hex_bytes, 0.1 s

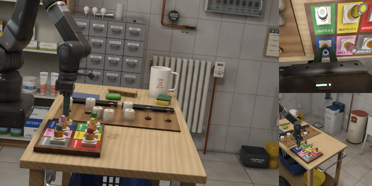R -223 516 1679, 0 100 0, 5 0 -100, 22. Base. Camera 1447, 3 24 97, 99 -10 0

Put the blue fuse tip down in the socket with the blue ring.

7F9801819800800800FF8800800800
